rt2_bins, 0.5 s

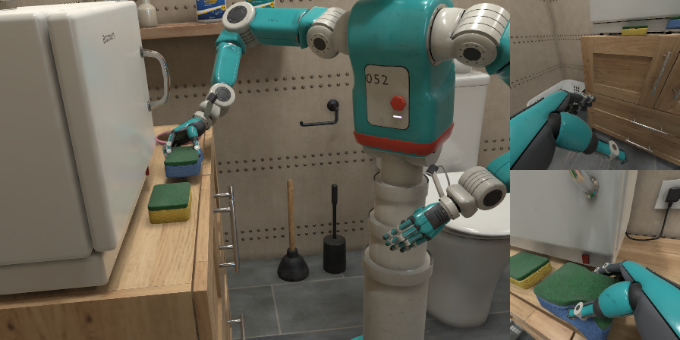R 359 -300 843, 57 57 -60, 71 -71 0, 45, tips 12 3 84, 14 57 84, 3 59 83, -8 58 80, -18 59 72. L 201 85 718, 6 -78 -62, -100 -6 -3, 63, tips 10 8 81, 14 -69 82, 3 -70 83, -8 -70 80, -19 -69 68. Camera 944 417 1154, -69 -62 -36, -65 76 -6

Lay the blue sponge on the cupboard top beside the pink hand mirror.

0 112 118 144 128 128 128 144 128 129 128 128 127 127 128 127 128 128 128 128 127 127 128 128 128 128 128 128 128 0 128 128 128 128 128 128 128 128 128 128 128 128 128 128 128
